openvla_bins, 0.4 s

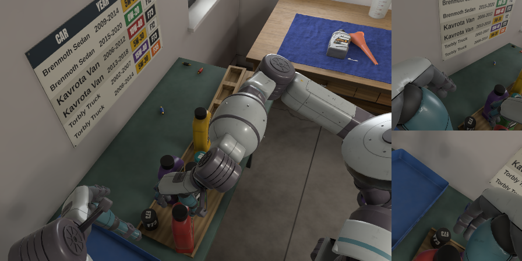R -52 221 951, 4 67 75, -91 -29 31, 66, tips 22 15 153, 30 101 155, 6 101 155. L -177 186 734, 47 34 81, 65 49 -58, 119, tips 21 14 152, 30 -130 154, 6 -130 154. Camera 1132, -4 -66 -75

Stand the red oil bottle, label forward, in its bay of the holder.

130 143 145 128 128 128 113 128 131 128 128 123 128 128 123 128 128 128 128 128 128 128 255 128 128 128 128 128 128 128 128 128
